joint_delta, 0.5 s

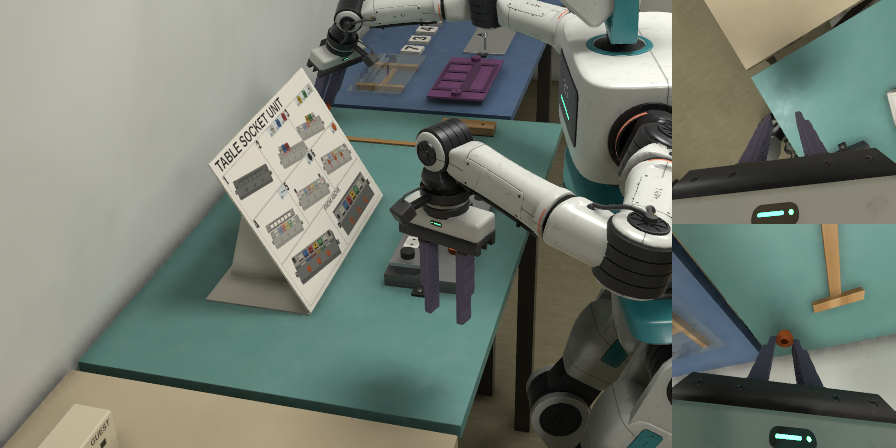R joints 92 56 -101 48 -100 63 41, 611 -632 43, 31 -31 -90, 70 71 0, 31. L joints 111 76 -97 124 -78 98 -77, 350 330 122, 0 0 -100, 82 -57 0, 43. Torso joints 328. Base. Camera 375 1555 965, 9 -87 -49, -100 -7 -7

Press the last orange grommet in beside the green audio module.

R591660535785511572361490 L500499500499500500500500 B500500500
